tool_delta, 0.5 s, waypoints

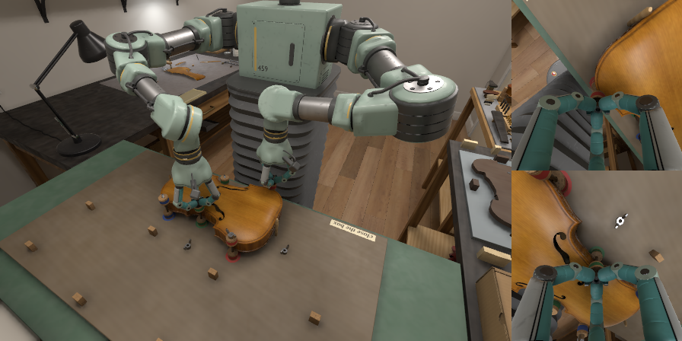R -153 478 465, 0 100 0, -97 0 23, 8, tips 0 -12 131, 10 5 131, -11 6 132. L 49 477 550, 0 100 0, -52 0 -85, 8, tips 0 12 132, 8 -5 132, -12 -7 132. Base. Camera 1392, 0 62 78, 100 0 0

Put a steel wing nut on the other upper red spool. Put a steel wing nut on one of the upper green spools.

R500501499500500646492t500510492i481494485m520489482 L499503500500500646492t500486490i483509486m520512482 B500500500
